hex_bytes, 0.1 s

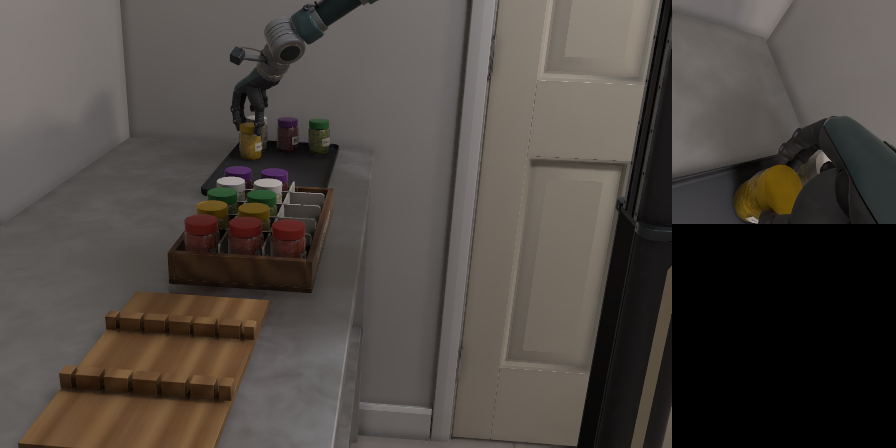R -177 369 1552, -1 100 1, -65 -1 76, 42, tips 15 17 125, 24 73 126, 7 75 125, -10 41 66, -21 39 60. Base. Camera 446, 1 36 93, 100 -3 0

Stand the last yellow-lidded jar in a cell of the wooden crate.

800800800800800800BD580B8427E57F57E67F27F67DF7F08008007F3800800800800800800
